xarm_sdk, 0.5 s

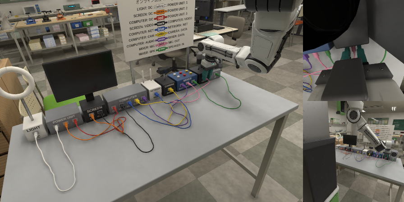R 836 -317 849, 18 0 -98, -1 -100 0, 23. Base. Camera 38 461 1371, 76 -37 -53, -48 -88 -7
arm.set_servo_cartesian([835.9, -316.9, 848.5, 179.9, -10.3, -0.5])
arm.set_gripper_position(212)
base.move(0.0, 0.0, 0.0)

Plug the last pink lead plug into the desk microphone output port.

arm.set_servo_cartesian([819.5, -316.5, 872.9, 179.9, -10.4, -0.5])
arm.set_gripper_position(574)
base.move(-0.1, 0.0, 0.0)
